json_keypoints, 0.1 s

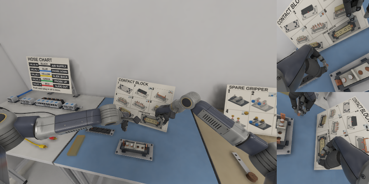R 560 -149 102, 0 0 -100, 71 71 0, 8, tips 15 30 125, 15 63 126, 7 44 74, -10 40 66, -21 39 59. L 528 59 96, 2 -1 -100, -98 21 -2, 2, tips 15 -33 124, 16 -55 126, 7 -44 64, -10 -41 57, -21 -41 52. Base. Camera 125 -3 575, 86 -2 -52, -3 -100 0
{"right": {"points": [559.7, -149.7, 221.7, 549.6, -159.5, 101.6, 569.6, -139.4, 101.7], "thumb": [15.0, 29.9, 124.8], "index": [15.1, 63.0, 125.6], "middle": [6.7, 43.6, 74.2], "ring": [-9.6, 40.0, 66.2], "little": [-21.2, 38.9, 59.1]}, "left": {"points": [526.0, 60.3, 215.7, 517.8, 61.6, 95.5, 539.0, 57.0, 95.9], "thumb": [15.5, -32.7, 123.7], "index": [16.5, -54.6, 125.8], "middle": [6.7, -44.3, 64.0], "ring": [-9.7, -40.7, 57.0], "little": [-21.4, -40.6, 52.0]}, "base": [0.0, 0.0, 0.000]}

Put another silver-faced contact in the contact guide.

{"right": {"points": [559.6, -149.6, 222.3, 549.7, -159.2, 102.3, 569.5, -139.4, 102.3], "thumb": [14.9, 29.8, 124.8], "index": [15.0, 62.7, 125.6], "middle": [6.7, 43.6, 74.4], "ring": [-9.7, 40.0, 65.5], "little": [-20.9, 38.9, 59.2]}, "left": {"points": [491.1, 12.9, 223.0, 483.2, 13.9, 102.8, 503.4, 9.6, 103.2], "thumb": [16.3, -43.3, 120.5], "index": [18.0, -43.4, 120.9], "middle": [6.7, -45.0, 62.8], "ring": [-10.5, -41.4, 56.4], "little": [-20.9, -40.4, 52.2]}, "base": [0.2, 0.0, 0.000]}
